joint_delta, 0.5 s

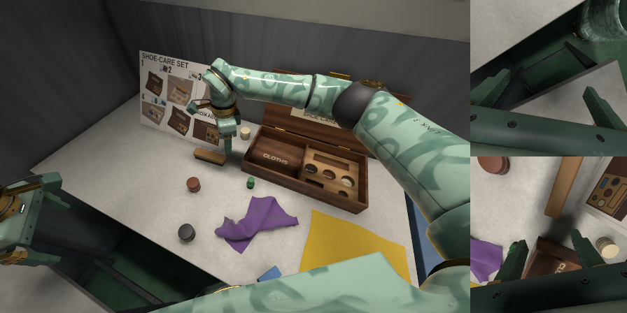R joints 87 17 -85 80 -135 110 -65, 529 -66 931, -1 0 -100, 100 2 -1, 64. L joints 98 84 -100 135 114 -100 3, 329 344 950, 0 0 -100, -98 -19 0, 110. Torso joints 319. Base. Head -12 52. Camera 147 -15 1348, 60 -13 -79, -21 -98 0

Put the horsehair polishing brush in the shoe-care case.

R471402524352463483678500 L499501500501499500500500 B500500500 E500500
